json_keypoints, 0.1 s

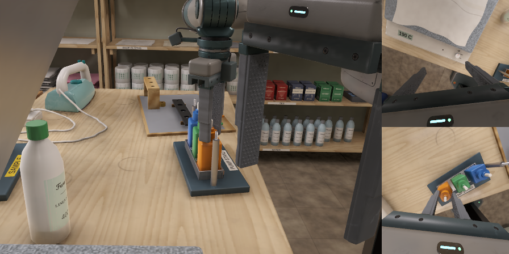R 492 151 977, 0 0 -100, -49 -87 0, 40. L 443 599 1110, 0 0 -100, 50 -86 0, 128. Base. Camera 545 895 1278, -1 -93 -36, -100 0 3
{"right": {"points": [492.0, 150.8, 1097.3, 506.5, 176.5, 977.2, 477.0, 124.5, 977.4]}, "left": {"points": [443.4, 598.5, 1229.7, 480.7, 534.6, 1109.8, 406.2, 662.5, 1109.7]}, "base": [0.0, 0.0, 0.000]}

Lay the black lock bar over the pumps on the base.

{"right": {"points": [492.2, 150.7, 1108.3, 506.7, 176.4, 988.2, 477.3, 124.5, 988.3]}, "left": {"points": [443.3, 598.5, 1229.8, 480.6, 534.5, 1109.8, 406.1, 662.4, 1109.7]}}
